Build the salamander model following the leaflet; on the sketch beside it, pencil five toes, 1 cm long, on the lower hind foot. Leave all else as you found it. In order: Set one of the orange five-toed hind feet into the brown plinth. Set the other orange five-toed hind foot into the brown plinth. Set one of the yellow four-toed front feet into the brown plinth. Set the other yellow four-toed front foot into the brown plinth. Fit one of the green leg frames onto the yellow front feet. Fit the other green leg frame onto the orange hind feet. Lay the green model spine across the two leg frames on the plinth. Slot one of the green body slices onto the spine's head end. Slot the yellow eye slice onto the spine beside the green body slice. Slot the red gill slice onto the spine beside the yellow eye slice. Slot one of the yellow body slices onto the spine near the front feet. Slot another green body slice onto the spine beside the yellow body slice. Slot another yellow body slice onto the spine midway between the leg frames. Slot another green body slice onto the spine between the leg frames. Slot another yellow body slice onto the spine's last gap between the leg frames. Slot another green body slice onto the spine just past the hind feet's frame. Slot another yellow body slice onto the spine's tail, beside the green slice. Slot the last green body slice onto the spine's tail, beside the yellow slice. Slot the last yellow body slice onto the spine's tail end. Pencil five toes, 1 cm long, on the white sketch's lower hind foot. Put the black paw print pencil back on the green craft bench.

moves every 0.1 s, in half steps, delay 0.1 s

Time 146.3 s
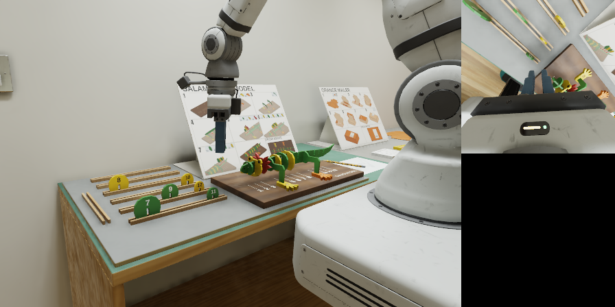C514 R493543419500600500500500600014e546415384

R428502439498462500500
R428502441498462500500
R428502441499460502500
R428502439500460502500
R428502439500460500500
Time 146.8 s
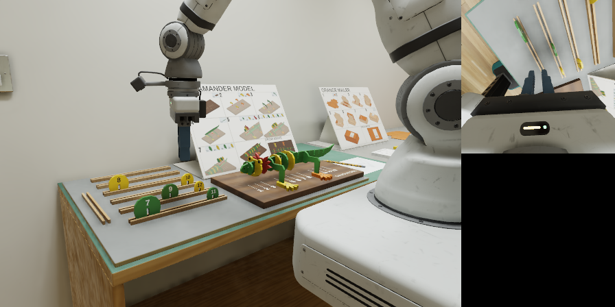C514 R474543403500600500465500594014e536418379

R428508441500460500500
R433516444498462500500
R448536455498472500500
R466554471499482502500
R483552488500492502500
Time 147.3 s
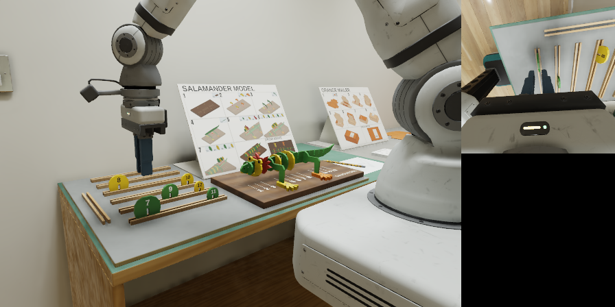C514 R459550390501600500440500580014e523425375

R495536495
R500520498
R500514500
hold
hold
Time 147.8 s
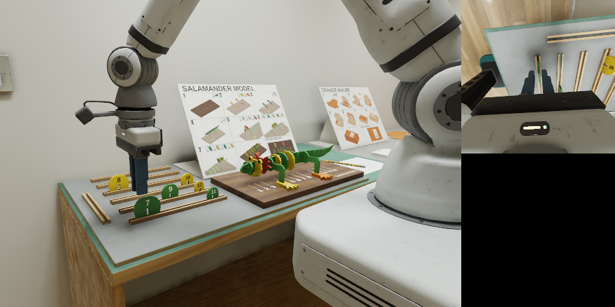C514 R458557389500600500439500580014e519428376

hold
hold
hold
R500516502500498500500
R500530502
R500534502
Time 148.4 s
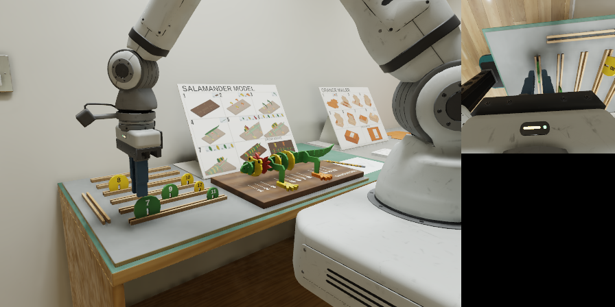C514 R459560389500600500439500579014e518430376

R500528500
R502518500
R500512498
R500506500
hold
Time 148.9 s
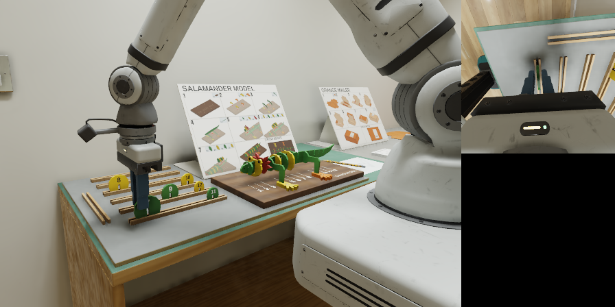C514 R458564389500600500439500579014e515432377

hold
R500500500498500499486
hold
R500500500500500500500
hold
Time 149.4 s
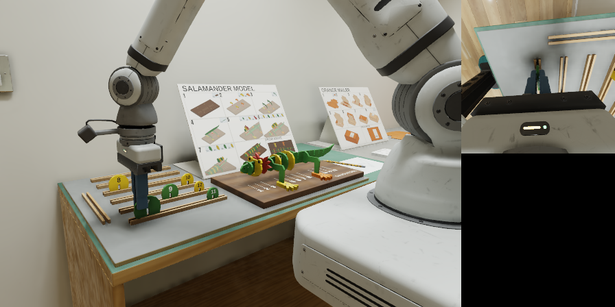C514 R459564390501600499439501579004e515432377

hold
hold
R500480500
R500458500
R500430500
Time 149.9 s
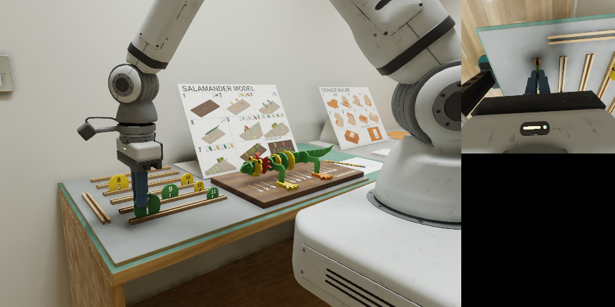C514 R458560389500600500439500579004e517430377

R502412501
R510398508500504500500
R525400517500512500500
R546430536500524498500
R564464552500532498500
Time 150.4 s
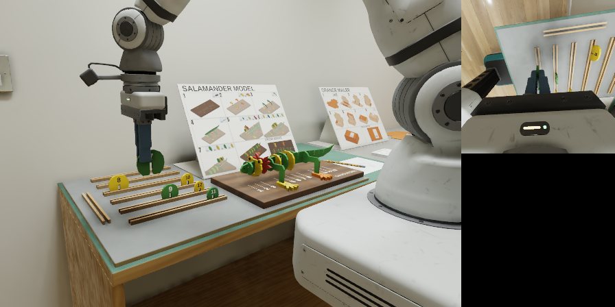C514 R463537393500600500446500584004e533419375

R572488561500538498500
R577496562500540500500
R577500562502540500500
R575500562502538500500
R575500562500538498500
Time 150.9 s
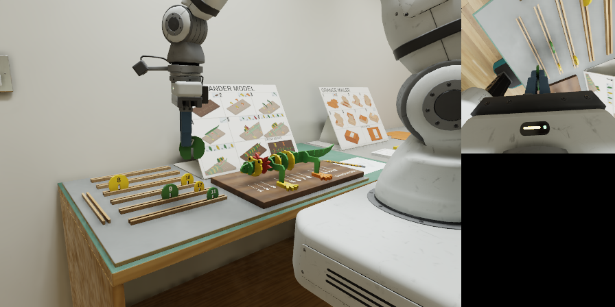C514 R483536410500600499478500598004e545415379

R575500562500540500500
R577500562502540500500
R577500562502538500500
R577500562501538498500
R575500564500540498500
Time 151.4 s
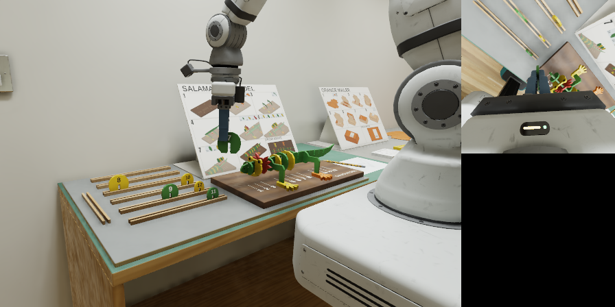C514 R502536426500600499513501599004e554412383

R575498562500540500500
R575500562502538500500
R577500562501538498500
R575500562501538498500
R575500562500540500500
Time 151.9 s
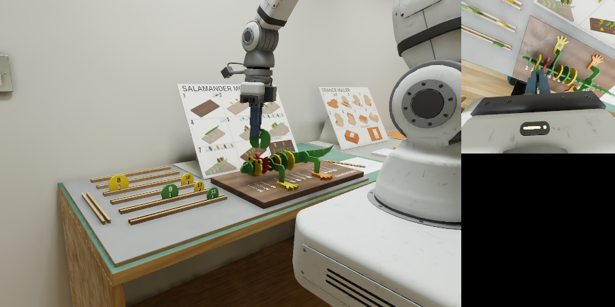C514 R522536443500600499547501588004e561412388

R575500562500540500500
R575500564501540498500
R573502563501538498500
R565508554502532500500
R552514543500526500500
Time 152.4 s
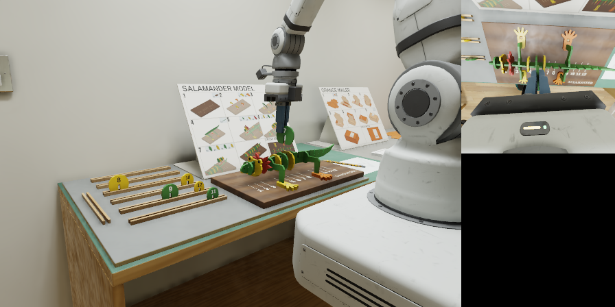C514 R540537458499600500574501567004e566414396

R531522527500516500500
R515526513500508498500
R505520503
R500512500
hold
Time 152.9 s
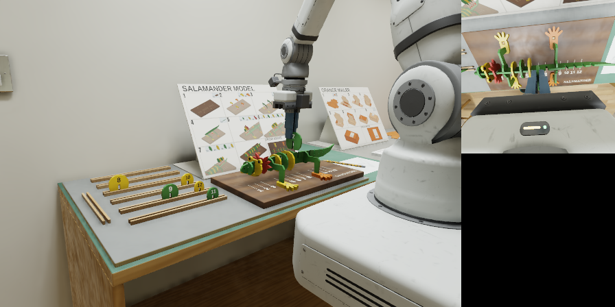C514 R545542462500600499579500561004e566416401

hold
R500500500
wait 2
R498508500
R498516500502502500500
R499522502
R500522500
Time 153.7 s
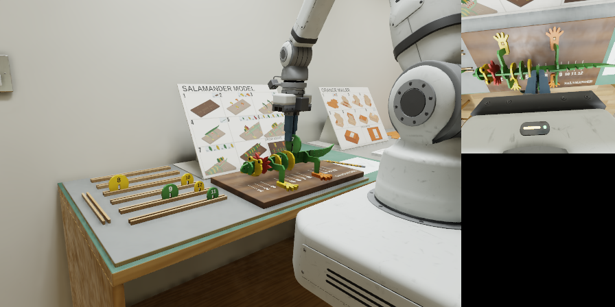C514 R544544462500600500580500560004e565417403

R502524500
R502524500
R500522502
R500522500
R500522500
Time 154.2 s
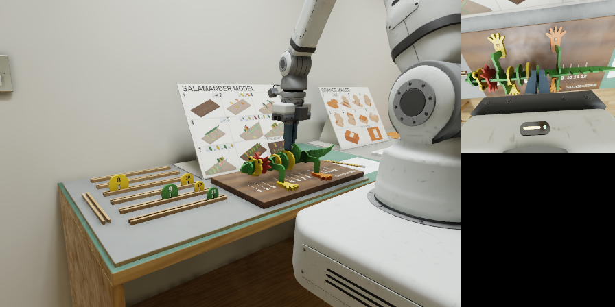C514 R545550463500600500580500560004e564419407

R500520500
R500516500
R500510500
R500504500
hold
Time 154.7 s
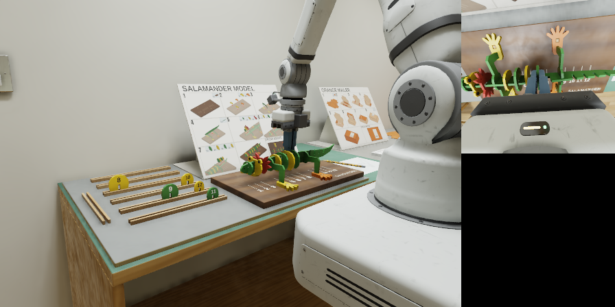C514 R545555463500600500580500560004e563421410

hold
R500502500500500500510
hold
hold
R500500500
hold
